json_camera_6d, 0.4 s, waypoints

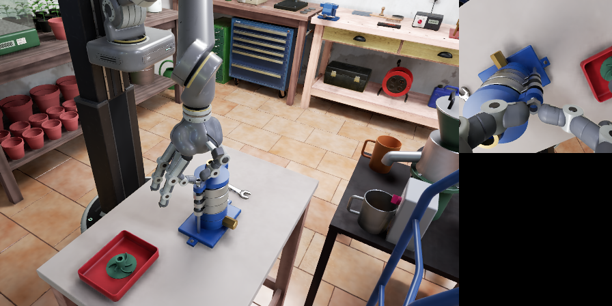R -77 65 793, -5 81 58, -88 24 -41, 8, tips 0 -19 158, 30 95 176, 0 13 160, -30 95 176. Camera 713, 5 -82 -58
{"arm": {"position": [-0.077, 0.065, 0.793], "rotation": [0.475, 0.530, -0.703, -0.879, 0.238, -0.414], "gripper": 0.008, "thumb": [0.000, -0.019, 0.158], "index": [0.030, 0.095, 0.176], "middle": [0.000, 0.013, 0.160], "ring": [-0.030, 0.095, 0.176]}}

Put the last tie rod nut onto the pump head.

{"arm": {"position": [-0.077, 0.070, 0.796], "rotation": [0.474, 0.530, -0.704, -0.879, 0.237, -0.413], "gripper": 0.000, "thumb": [0.000, -0.008, 0.152], "index": [0.030, 0.096, 0.176], "middle": [0.000, -0.004, 0.150], "ring": [-0.030, 0.096, 0.175]}}
